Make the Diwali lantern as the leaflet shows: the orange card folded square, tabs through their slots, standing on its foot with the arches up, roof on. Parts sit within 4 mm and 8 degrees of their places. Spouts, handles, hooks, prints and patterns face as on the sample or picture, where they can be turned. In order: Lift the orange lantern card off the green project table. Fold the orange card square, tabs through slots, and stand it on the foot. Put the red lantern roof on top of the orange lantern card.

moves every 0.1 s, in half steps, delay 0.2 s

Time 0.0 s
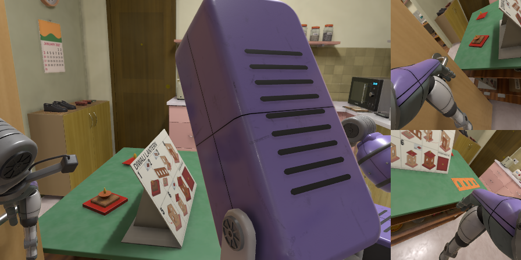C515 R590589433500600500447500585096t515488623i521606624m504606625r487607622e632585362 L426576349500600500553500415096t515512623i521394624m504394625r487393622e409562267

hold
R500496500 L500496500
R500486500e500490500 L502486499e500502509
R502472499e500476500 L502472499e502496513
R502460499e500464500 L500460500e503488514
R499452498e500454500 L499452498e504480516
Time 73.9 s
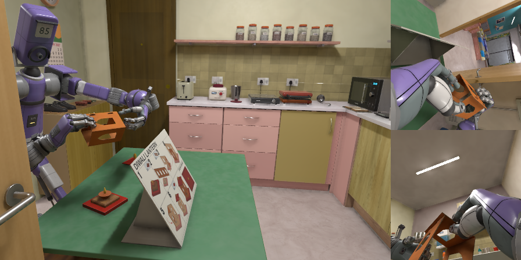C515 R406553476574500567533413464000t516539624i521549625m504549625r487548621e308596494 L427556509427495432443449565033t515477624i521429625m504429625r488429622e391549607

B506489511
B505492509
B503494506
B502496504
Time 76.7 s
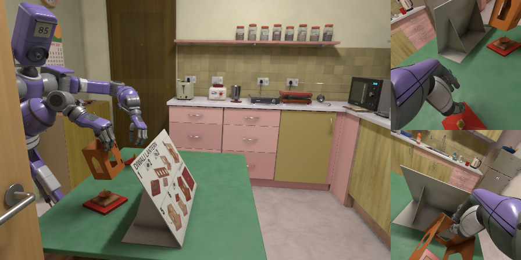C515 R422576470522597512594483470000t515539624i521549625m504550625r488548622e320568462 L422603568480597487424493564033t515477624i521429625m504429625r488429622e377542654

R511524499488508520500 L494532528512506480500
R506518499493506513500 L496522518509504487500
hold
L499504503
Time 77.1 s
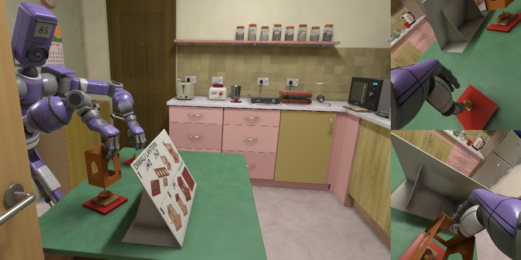C515 R424582470504600500593497463000t515539624i521549625m504550625r488548622e330563467 L421612576499600498426500568033t515477624i521429625m504429625r488429622e372544659

R500500500500500500500
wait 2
R500506500 L500502500
R500516500500502500500 L498506501
R500532500498504501500 L498510501
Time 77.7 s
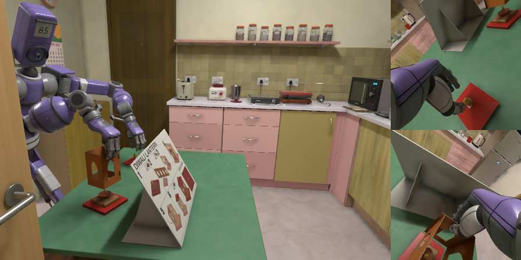C515 R424583470502600500593498462000t515539624i521549625m504550625r488548622e331562468 L421612577500600500427500568033t515477624i521429625m504429625r488429622e372544660

R502542499498506501500 L497514499
R501548497 L496518500
R501546497500504500500 L496520500
R499542498 L496522500
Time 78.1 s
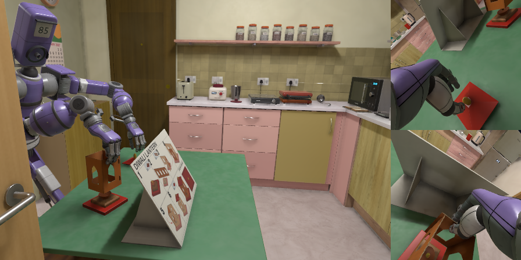C515 R425590469502600499591498459000t515539624i521549625m504550625r488548622e330566469 L420615577500600500427500568033t515477624i521429625m504429625r488429622e372546659

R500536500 L496522500
R500528500 L498520501
R500522500 L500518500
R500518500 L500516500
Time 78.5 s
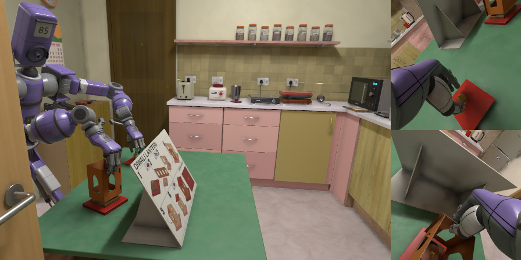C515 R425598469501600499591498458000t515539624i521549625m504550625r488548622e329569470 L419619577500600500427500568033t515477624i521429625m504429625r488429622e372547659

R500516500 L500512500
R500512500 L500508500
R500508500
L500502500
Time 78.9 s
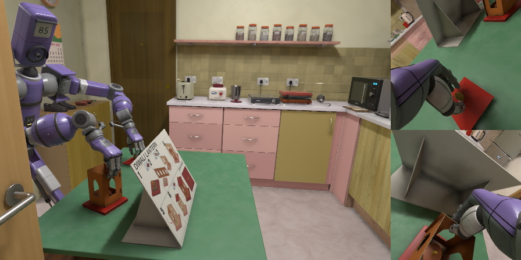C515 R425602469501600499591498458000t515539624i521549625m504550625r488548622e328570471 L419622577500600500427500568033t515477624i521429625m504429625r488429622e372549658

hold
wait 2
Rt500513495i499488495m500499499r500498499 Lt500495500i500505500m500504500r500506499
R499498498t501500500i500499500m500499500r500499500 L500502500
R500496500t500499500i499501500m500501500r500501500 Li500505500m500504500r500506500
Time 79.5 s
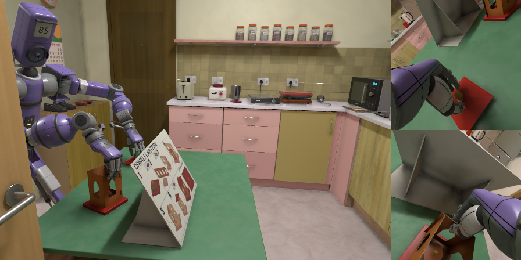C515 R425603469501600499591498458000t515539624i521549625m504550625r488548622e328571471 L419623577500600500427500568033t515477624i521429625m504429625r488429622e372549658

R500492500t500499500i498502500m500502500r500502500 L500504500t500496500i500506500m500504500r500505500
R500486500t500499500i500503500m500503500r500503500 Li500505500m500504500r500505500
R500476500t500498499i500503499m500503500r500503500 L500504500t500496500i500506500m500505500r500505500
R500460500t499493500i500511500m500511500r500514501 Lt500496500i500506500m500505500r500505500
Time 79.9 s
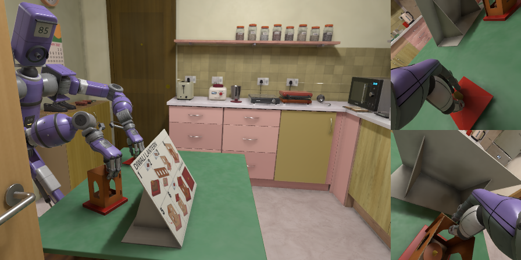C515 R425602469501600499591498458001t516536624i521552625m504551625r487549622e329570471 L419623577500600500427500568021t515471624i521437626m504435625r488437622e372549658

R500450500t499488500i500515500m500515500r500517500 L500502500t500496500i500506500m500505500r500505500
R500454500i500514500m500513500r500514500 L500502500t500496500i500506499m500505500r500505500
R500468500t500495500i500508500m500508500r500508499 Lt500501500i499501499m500505500r500505500
R500484500 Lm500505500r500505500
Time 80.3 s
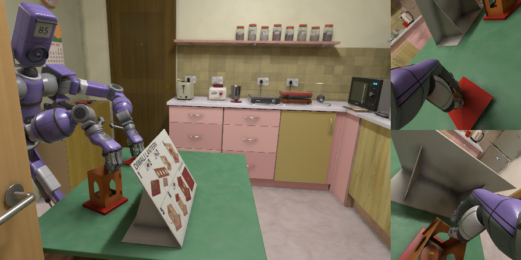C515 R425594469502600499591498458017t515529624i521561625m504561625r487562623e330568470 L419624577500600500427500568012t515468624i522442626m504440625r488443622e372549658

R500494500 Lt500495499i499503499m501500500r500503500
Rr500501500 Lt501489497i500506499
Lt501490498i500505499
Lt501491498i500506499m500502499
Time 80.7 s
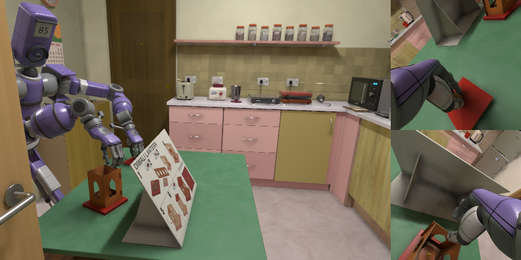C515 R424590469501600499591498458030t515524624i521569625m504569625r487569622e331566470 L419624577500600500427500568010t515468625i521444625m504443626r488449622e372549658

R498498492 L500498500i500506498m500503498
R496496479 L500496500
R493492461 L502490499
R490488445 L501482497
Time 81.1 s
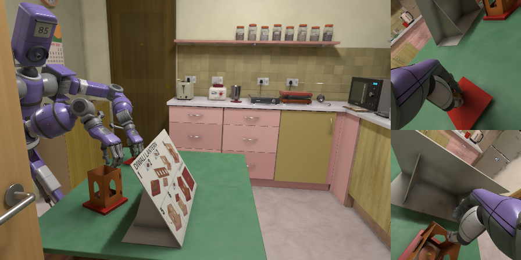C515 R424590469501600499591498458030t515524624i521569625m504569625r487570622e330566469 L419624577500600500427500568009t515467624i521444626m504442625r488449622e372549658

R486482424e483478471 L500470491t501491497i499506498m500502499
R482478408e482472469 L500460482
R483478401e483470471 L502450465500502500500t501489497i499507498m500503499
R483478401 L503442449t501489497i499508497
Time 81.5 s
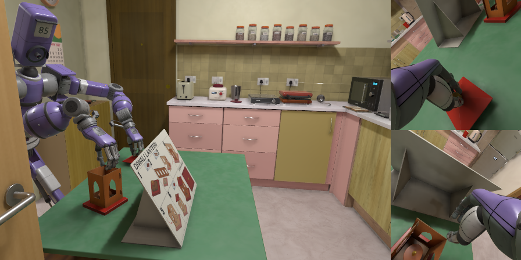C515 R422588458501600499591498458030t515524624i521569625m504569625r487570622e328563465 L419620576500600500427500568008t515467624i522445626m504442625r488449622e372548658

R484482416 L503440436501504502500e534482460
R486482429 L503436422e540480446
R492490454 L502440416500504500500t502489497e541484439
R494494471 L502442411e540486433
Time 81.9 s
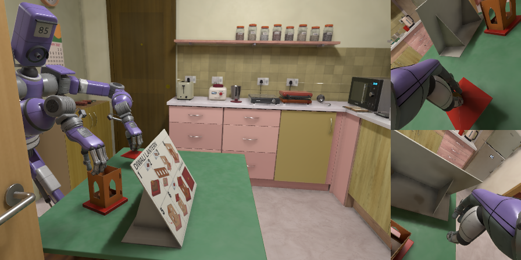C515 R419583438501600499591498458030t515524624i521569625m504569625r487570622e326557460 L420609567500600500428500569008t515466624i521445626m504442625r488449622e377545653

R498498487 L502442407500504500500
L501444405500504500500
L500450403
R500500500 L498456404499504498500
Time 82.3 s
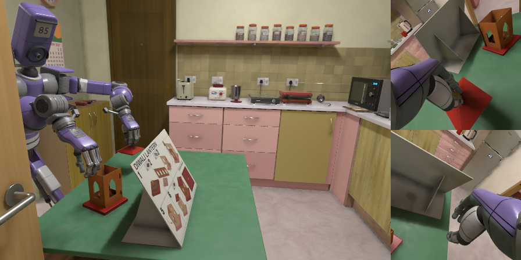C515 R418581431501600499591498458030t515524624i521569625m504569625r487570622e325554459 L420597549500600500429500571008t515466624i521445626m504442625r488449622e385542640

L497458403499504498500e521482409
L497464403500504500500e515478407
L496468401500504500500e509482403
L493474398499504498500e503486404
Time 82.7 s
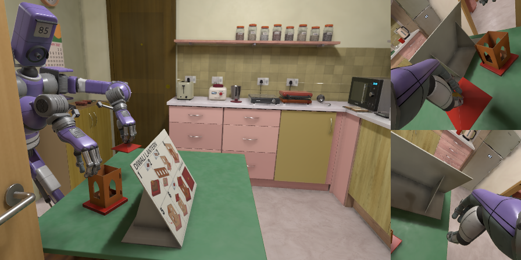C515 R418581431502600499591498458030t515524624i521569625m504569625r487570622e325554459 L420586526500600500432500573008t515466624i521445626m504442625r488449622e391538616

L492478396499504498500
L490486397499504498500
L488492394499506498500
L487500396
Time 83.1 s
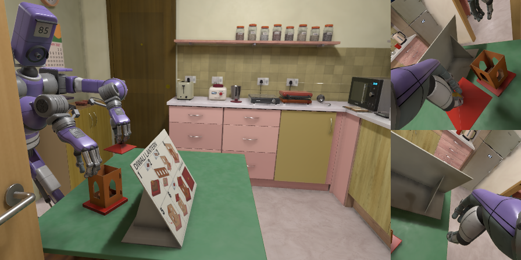C515 R418582431501600499591498458030t515524624i521569625m504569625r487570622e325554459 L419582508500600500433500575008t515466624i521445626m504442625r488449622e392536601

L486508397500504500500e463498397
L485512404498504501500
L487514421499504498500
L490514436
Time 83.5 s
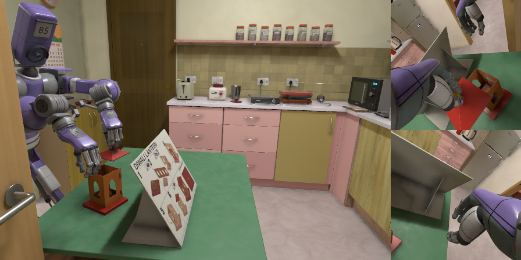C515 R418581431501600499591498458030t515524624i521569625m504569625r487570622e325554459 L417581486500600501436499577008t515466624i521445626m504442625r488449622e386535579

L493512456499502498500
L495508473
L499504489
hold
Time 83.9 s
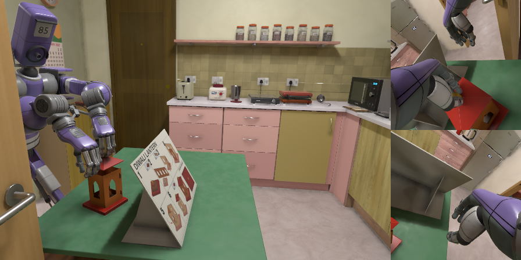C515 R418581431501600499591498458030t515524624i521569625m504569625r487570622e325554459 L414584473500600501438500578008t515466624i521445626m504442625r488449622e378536564

hold
L500500500
hold
L499504503496500502500
L500508504494502505500t503490497i499509496
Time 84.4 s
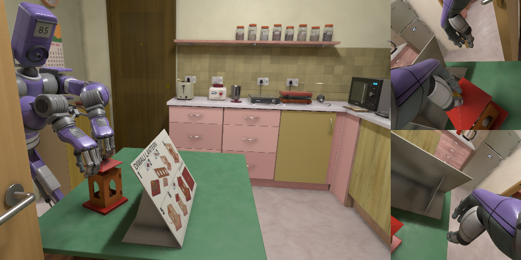C515 R418581431501600499591498458030t515524624i521569625m504569625r487570622e325554459 L414584471500600500438500578008t515466624i521445626m504442625r488449622e377537562

L502514508492502506500
L500514509492502506500
L499516507494500505500
L499514503
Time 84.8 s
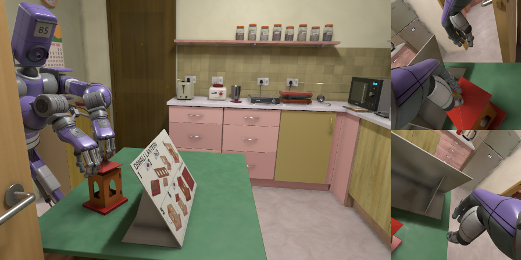C515 R418581431501600499591498458030t515524624i521569625m504569625r487570622e325554459 L414587472497600496439501579007t516466624i521445625m504442625r488449622e378538565

L500514500
L500512500
L500510500
L500506500
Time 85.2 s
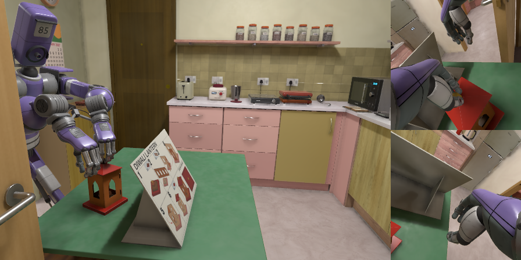C515 R418581431501600499591498458030t515524624i521569625m504569625r487570622e325554459 L414590473495600494439502579007t516466624i521445625m504442625r488449622e379541567

L500504500
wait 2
Lt500495499i499504499m500501500
L500500500t499500500i500500501m500500501
L500498500t500501500i500499500m500499500r500499500
L500496500t500502499i500499499m500498499r500498500
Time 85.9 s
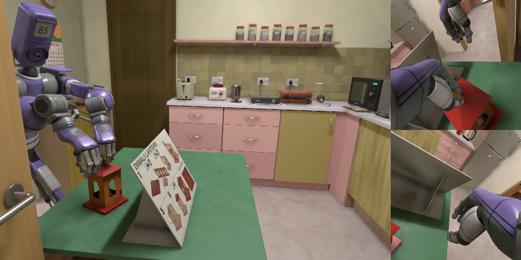C515 R418581431501600499591498458030t515524624i521569625m504569625r487570622e325554459 L414590472495600494439502579008t516467625i521445625m504442625r488449622e379542567

L502488499t500502500i500498499m500498499r500497500
L500480500t500502500i500497500m500497500r500496500
L498466501t500507500i500489500m500492500r500489500
L494454505t500512500i500485500m500487500r500485500e509472509
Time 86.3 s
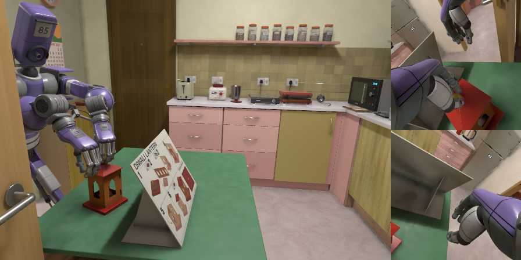C515 R418581431501600499591498458030t515524624i521569625m504569625r487570622e325554459 L414588472495600494439502579014t516469624i521442625m504440625r488446622e379541567

L482444514t499516500i500481500m500485500r500482500e517466525
L470442524t499517500i500482500m500484500r500481500e524466537
L456444532t499511500m500488500
L451444536t500505500r500490500
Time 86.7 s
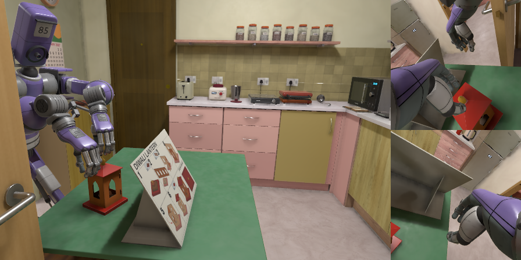C515 R418582431501600499591498458030t515524624i521569625m504569625r487570622e325554459 L411579474495600494439502579043t515483625i521425625m504425625r488428622e381536569

L459458530
L474472520
L487488509
hold
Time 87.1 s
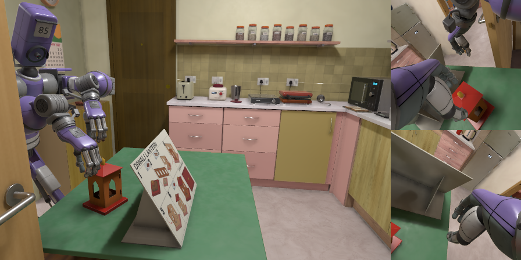C515 R418581431502600499591498458030t515524624i521569625m504569625r487570622e326554459 L403569481496600494438502579060t515491625i521416625m504416625r488416622e386531578

hold
hold
hold
hold
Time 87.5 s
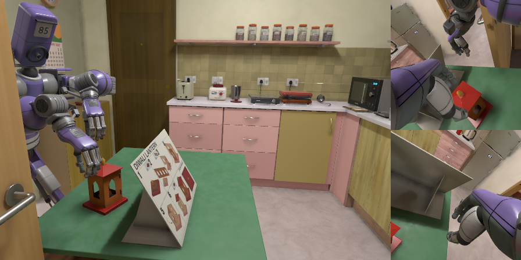C515 R418581431501600499591498458030t515524624i521569625m504569625r487570622e326554459 L402568481495600494439502579060t515491625i521416625m504416625r488416622e386530579

hold
hold
hold
hold
